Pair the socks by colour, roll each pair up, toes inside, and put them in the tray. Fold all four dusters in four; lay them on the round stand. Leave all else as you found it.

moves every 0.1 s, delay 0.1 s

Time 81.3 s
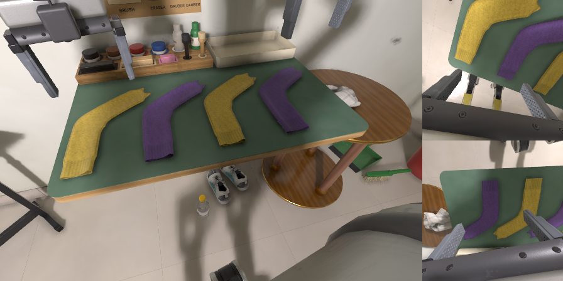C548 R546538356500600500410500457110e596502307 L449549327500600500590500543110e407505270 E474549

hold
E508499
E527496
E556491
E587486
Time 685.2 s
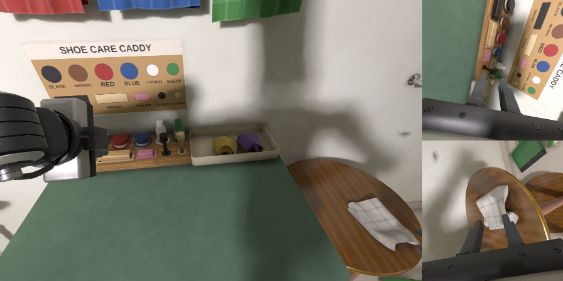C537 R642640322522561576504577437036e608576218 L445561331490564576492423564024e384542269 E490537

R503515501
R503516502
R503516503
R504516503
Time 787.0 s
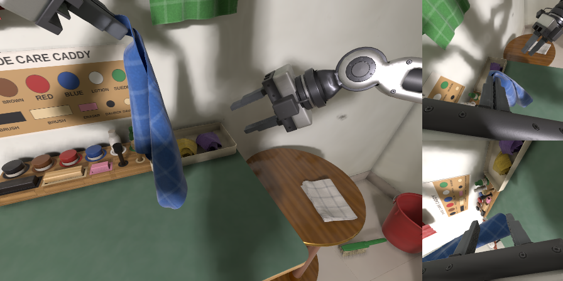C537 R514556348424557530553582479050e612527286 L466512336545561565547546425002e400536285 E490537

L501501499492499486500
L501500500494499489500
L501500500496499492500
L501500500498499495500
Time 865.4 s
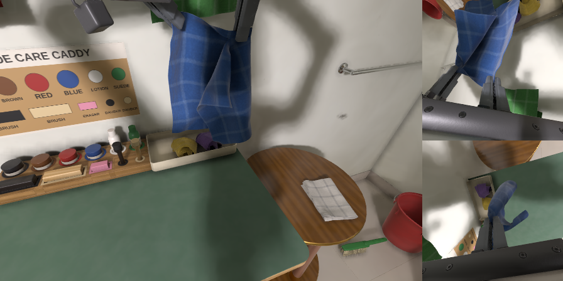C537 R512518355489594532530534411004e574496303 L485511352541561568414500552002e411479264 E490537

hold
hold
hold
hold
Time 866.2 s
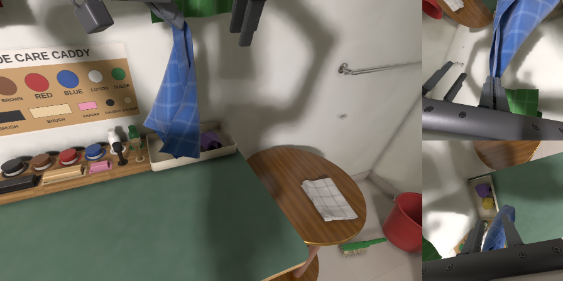C537 R512518355489594532530534411034e574496303 L485511352541561568414500552002e411479264 E490537

hold
L499499500499499500500
R503497499 L496498500499497500500
R506494498 L492496499499494500500
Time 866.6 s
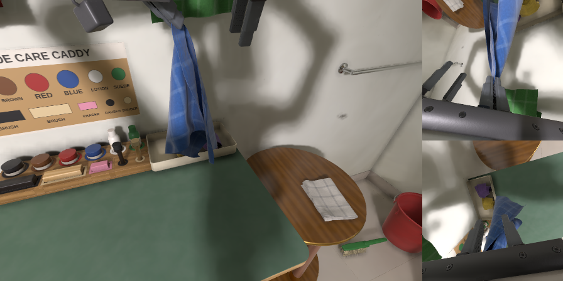C537 R512517354489594532530534411034e574496303 L484511352540562568413500550002e411478264 E490537

R508494496501501501500 L486496498499490500500
R509496494501501502500 L482496497499487500500
R509500492501502505500 L480497496499485500500e500493490
R508504490501504507500 L479498496499484501500e498496493
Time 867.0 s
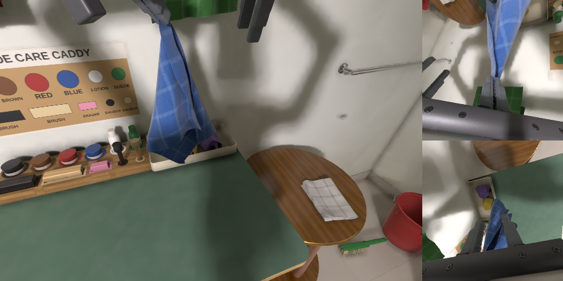C537 R516516352486593534527536411034e579497301 L477510351527563573406501534002e411475259 E490537

R508509490501505508500 L478499495499484500500e498498494
R507512490501504508500 L479499494499485500500e498499495
R507513490501504508500 L479500494499485500500e499499497
R505513491501504509500 L480500495499484501500e502496496
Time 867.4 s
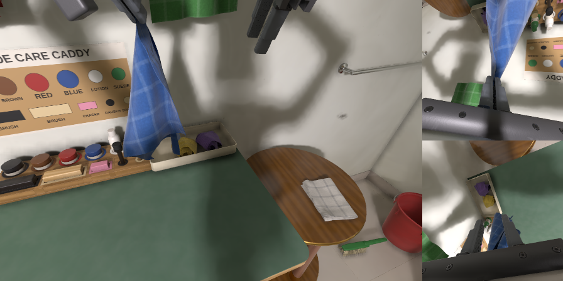C537 R519521348477590537516541410034e590502298 L468509349509564576401501511002e410474257 E490537

R503514492502505510500 L482500495499485501500e501498498
R502514494502506510500 L483500495499487500500e499501500
R499514495502507511500 L483500496499489500500e498501499
R495514494502507513500 L484500496499491500500
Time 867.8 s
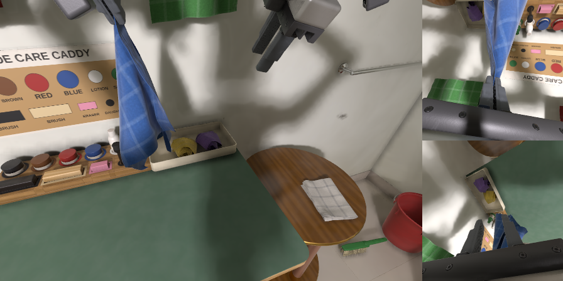C537 R520526345469585541504545411034e597506295 L461509347495565576400501493002e410474256 E490537

R492515492502507514500 L485499496499492500500
R490515490502507514500 L485500496499492500500e497501499
R487516490503507513500 L485500496499491500500e496502501
R486516489503507513500 L486500496500491501500e498502501
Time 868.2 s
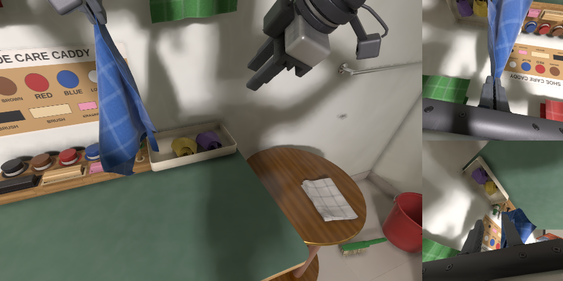C537 R516532341457576549485547413034e604513292 L454509345486566574402501480002e409474255 E490537

R485516489502507514500 L487500496500491501500e500500499
R484516489502507514500 L488500497499491500500e502498498
R482516489502507513500 L489500498499492500500
R482516490502508513500 L491500497499492500500
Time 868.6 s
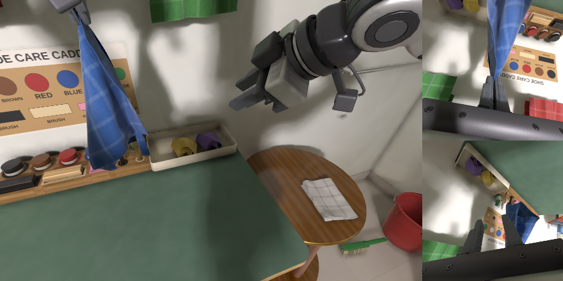C537 R509539337448564557466545418034e607517290 L448509344476566571405500468002e409474255 E490537

R482515491502508514500e495508507 L493500497500493500500
R482514491503507514500e493509509 L495500498500494500500
R481513491503507514500 L495500499500496500500
R479512492502507514500 L496500499500497500500e497503503
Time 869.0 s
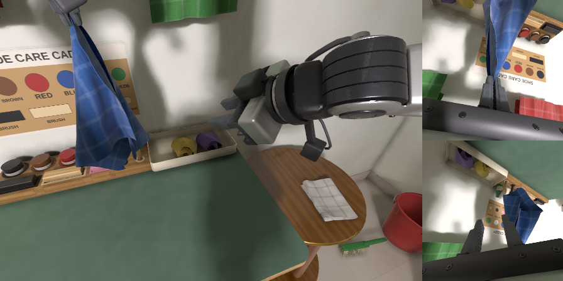C537 R500547332443549566446539425034e603523295 L445509343469567568409500458002e410473255 E490537

R478512492502507514500 L496500499e495505505
R476512492503508514500 L496501499499498500500e496505504
R475512492503508514500 L497500499
R474511492503507514500 L497500499500498500500
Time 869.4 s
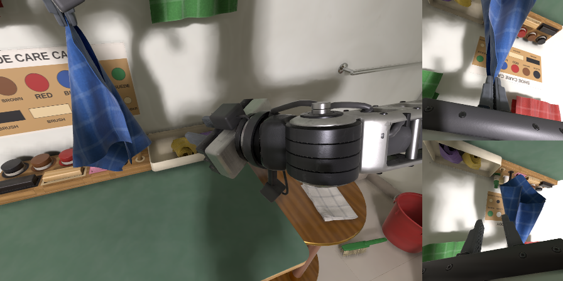C537 R491551329442536573433530432034e595530302 L444509342467567567410500456002e409475256 E490537

R473511492503507514500 L498500499
R471511492503508513500e452531517 L498501499500499500500
R470511491503508513500e450529513 L498501499500498500500
R469510491503507514500e451529507 L498500499
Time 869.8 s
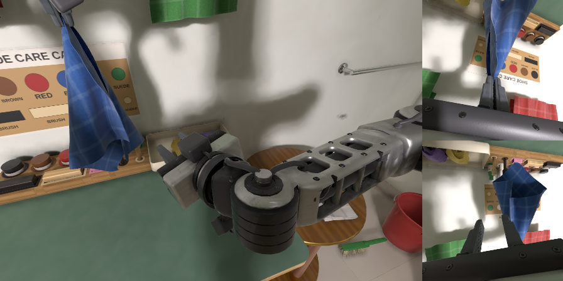C537 R479557325445521581421518441034e577543311 L443510342466567566411500454002e409475256 E490537

R469510492502507513500e453529502 L499500500500498500500
R471509493502506512500e456526497 L499500500
R477507493502505510500e466519496
R483506495502504507500 L500500499500499501500
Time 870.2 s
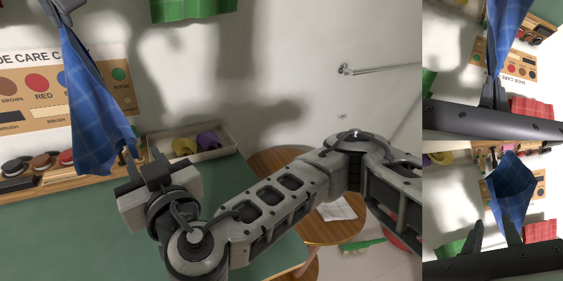C537 R465561322451507587413502451034e553557312 L442510342465567565412500452002e409475256 E490537

R491503498 L500500500
L500500500
hold
hold
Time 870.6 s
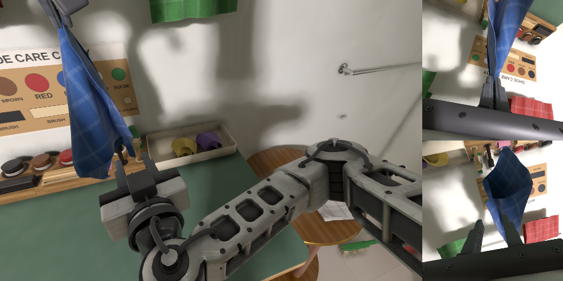C537 R462562321452505588412500452034e550559312 L442510342464567565412499452002e409475257 E490537

hold
hold
hold
hold
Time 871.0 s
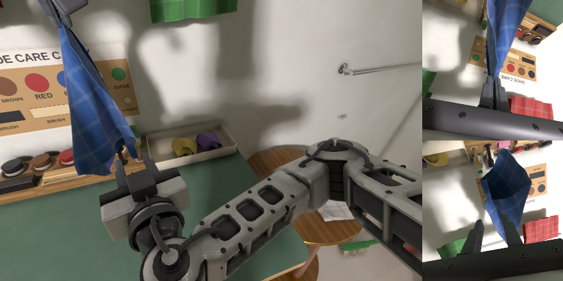C537 R463562321452505588412501452034e550559312 L442510341464567565412499452002e409475257 E490537

hold
hold
hold
hold
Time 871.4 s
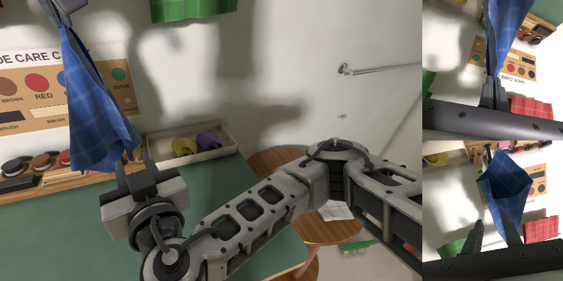C537 R463562321452505588412501452034e550559312 L442510341464567565412499452002e409475257 E490537

hold
hold
hold
hold
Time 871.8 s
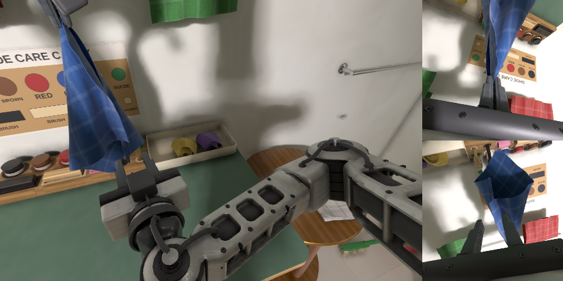C537 R463562321452505588412501452034e550559312 L442510341464567565412499452002e409475257 E490537

hold
hold
hold
hold
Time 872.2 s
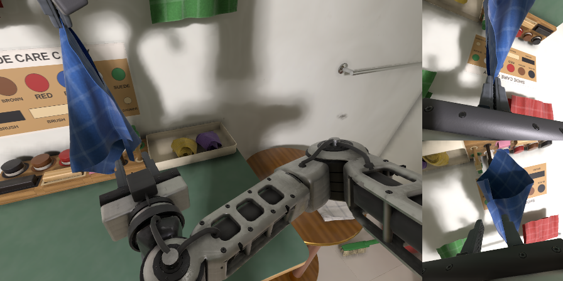C537 R463562321452505588412501452034e550559312 L442510342464567565412499452002e409475257 E490537

hold
hold
hold
hold
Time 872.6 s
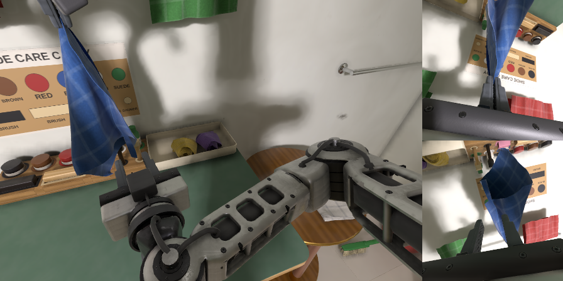C537 R463562321452505588412501452034e550559312 L442510342464567565412499452002e409475257 E490537

hold
hold
hold
hold
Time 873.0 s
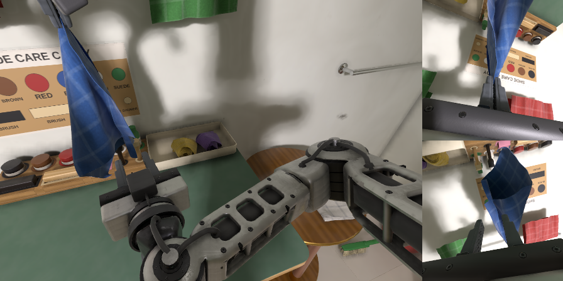C537 R463562321452505588412501452034e550559312 L442510342464567565412499452002e409475257 E490537

hold
hold
hold
hold
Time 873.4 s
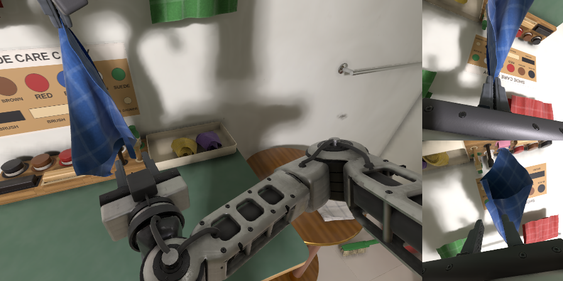C537 R463562321452505588412501452034e550559312 L442510341464567565412499452002e409475257 E490537

hold
hold
hold
hold
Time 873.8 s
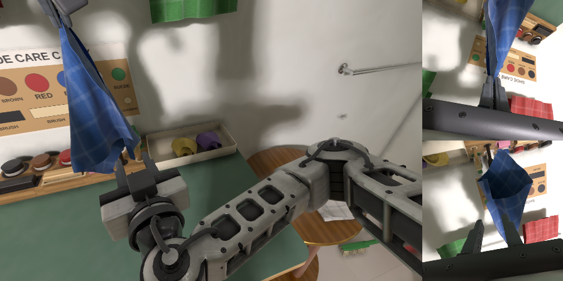C537 R463562321452505588412501452034e550559312 L442510342464567565412499452002e409475257 E490537

hold
hold
hold
hold
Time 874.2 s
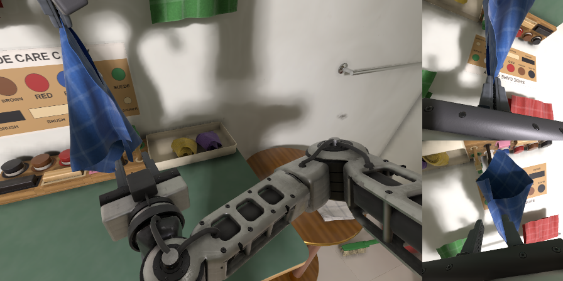C537 R463562321452505588412501452034e550559312 L442510342464567565412499452002e409475257 E490537

hold
hold
hold
hold
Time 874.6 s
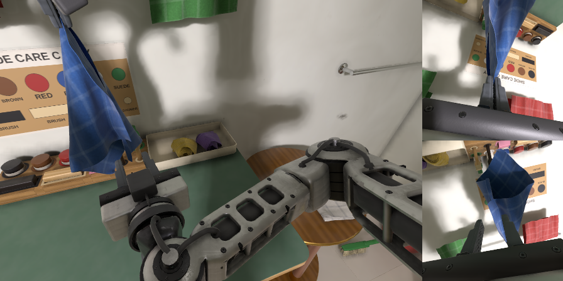C537 R463562321452505588412501452034e550559312 L442510342464567565412499452002e409475257 E490537

hold
hold
hold
hold
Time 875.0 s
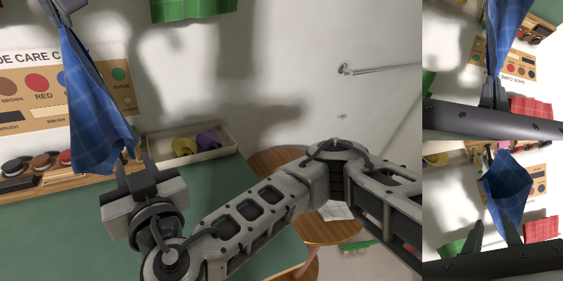C537 R463562321452505588412501452034e550559312 L442510342464567565412499452002e409475257 E490537

hold
hold
hold
hold
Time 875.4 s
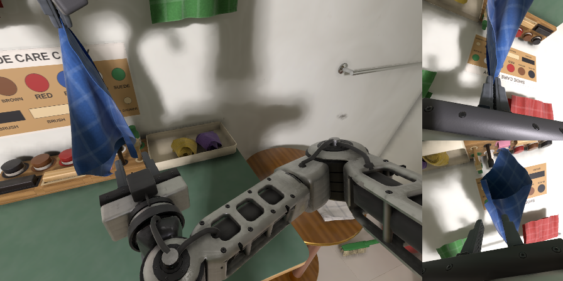C537 R463562321452505588412501452034e550559312 L442510341464567565412499452002e409475257 E490537

hold
hold
hold
hold
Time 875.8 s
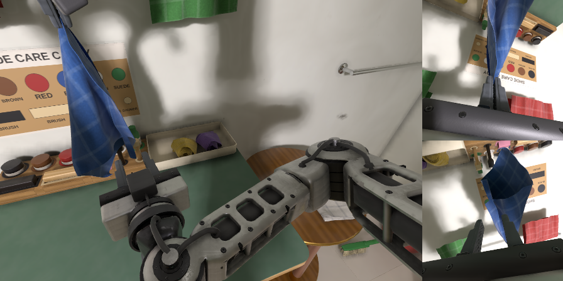C537 R463562321452505588412501452034e550559312 L442510341464567565412499452002e409475257 E490537

hold
hold
hold
hold
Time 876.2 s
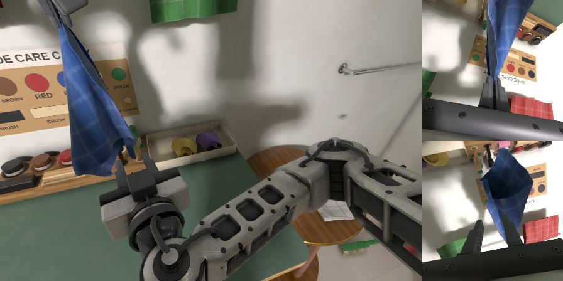C537 R463562321452505588412501452034e550559312 L442510341464567565412499452002e409475257 E490537

hold
hold
hold
hold
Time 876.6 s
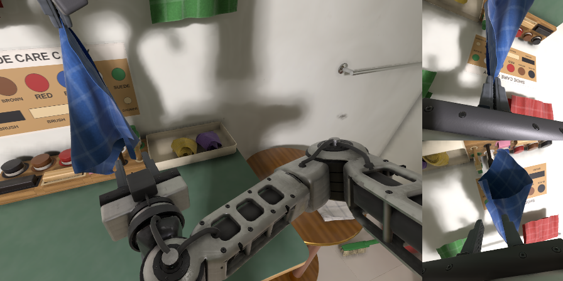C537 R463562321452505588412501452034e550559312 L442510342464567565412499452002e409475257 E490537

hold
hold
hold
hold
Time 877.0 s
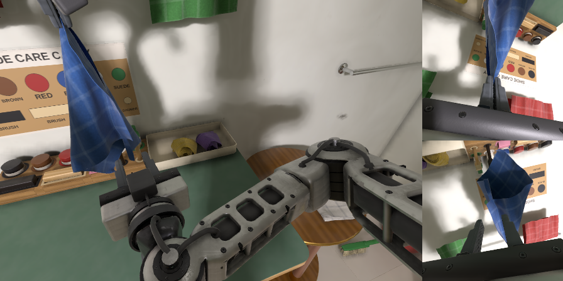C537 R463562321452505588412501452034e550559312 L442510342464567565412499452002e409475257 E490537

hold
hold
R502499501500498500500
R504499503500497500500
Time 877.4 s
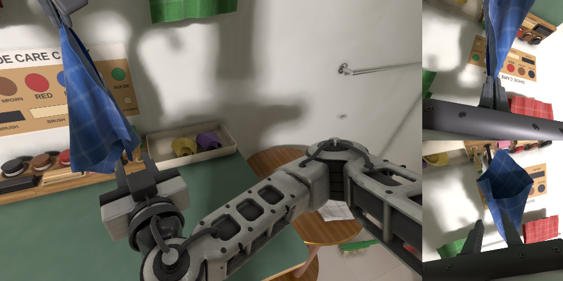C537 R463562321451505587413501451034e551559312 L442510342464567565412499452002e410475257 E490537

R506498506499495500500
R506498508499493499500
R506498509499492499500
R505498509499492499500
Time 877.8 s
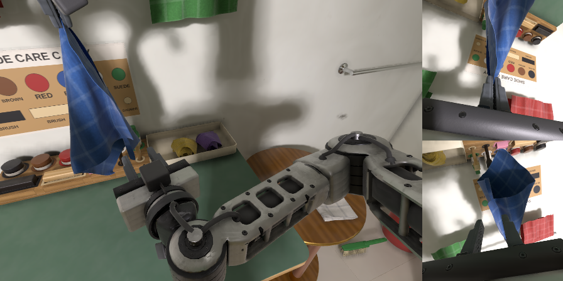C537 R465561324445506583417501444034e558556312 L442510342464567565412499452002e409475257 E490537

R504499509499492499500
R503499509499492500500
R501499509499492500500e520487499
R500499509499492499500
